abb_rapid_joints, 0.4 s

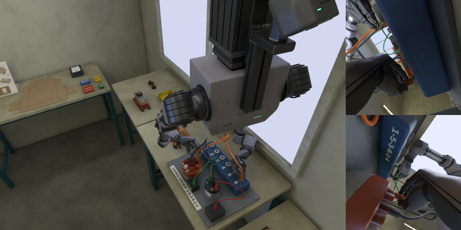R joints -48 -1 26 145 -107 84, -170 -73 963, 99 -7 -9, 8 99 8, 8, tips 13 35 124, 21 58 125, 5 57 126, -12 43 55, -28 39 51. L joints -52 -1 58 -51 84 -73, 2 109 929, 96 -24 -15, 21 96 -15, 8, tips 10 -35 125, 21 -58 126, 5 -58 126, -12 -43 56, -28 -40 51. Torso joints 759. Base. Camera 624 -407 1983, -74 20 -64, 31 95 -6
T_ROB_R: MoveAbsJ [-47.9,-0.7,25.9,145.2,-106.9,84.2], vmax, fine, tool0;
T_ROB_R: g_MoveTo 7.8;
T_ROB_R: Set_thumb [13.3,35.1,123.9];
T_ROB_R: Set_index [21.4,58.3,125.2];
T_ROB_R: Set_middle [5.0,57.4,125.6];
T_ROB_R: Set_ring [-11.8,43.1,55.3];
T_ROB_R: Set_little [-27.6,39.5,51.2];
T_ROB_L: MoveAbsJ [-51.6,-0.6,57.6,-51.2,84.2,-73.1], vmax, fine, tool0;
T_ROB_L: g_MoveTo 7.8;
T_ROB_L: Set_thumb [9.6,-35.5,124.6];
T_ROB_L: Set_index [21.4,-58.2,125.9];
T_ROB_L: Set_middle [5.0,-58.3,126.2];
T_ROB_L: Set_ring [-11.8,-42.8,55.6];
T_ROB_L: Set_little [-27.8,-40.5,50.5];
Set_torso [758.8];
Set_base [0.0,0.0,0.0];

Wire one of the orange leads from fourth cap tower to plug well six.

T_ROB_R: MoveAbsJ [-46.6,-0.6,23.3,145.1,-107.9,83.6], vmax, fine, tool0;
T_ROB_R: g_MoveTo 0.0;
T_ROB_R: Set_thumb [19.3,70.1,106.9];
T_ROB_R: Set_index [20.4,40.3,117.3];
T_ROB_R: Set_middle [5.0,39.3,115.6];
T_ROB_R: Set_ring [-11.6,42.7,55.6];
T_ROB_R: Set_little [-27.4,39.5,51.1];
T_ROB_L: MoveAbsJ [-51.4,-0.6,56.8,-51.3,83.1,-73.5], vmax, fine, tool0;
T_ROB_L: g_MoveTo 0.0;
T_ROB_L: Set_thumb [22.0,-84.8,93.9];
T_ROB_L: Set_index [19.4,-31.3,112.8];
T_ROB_L: Set_middle [5.0,-31.9,110.2];
T_ROB_L: Set_ring [-11.6,-42.4,55.9];
T_ROB_L: Set_little [-27.6,-40.6,50.5];
Set_torso [757.4];
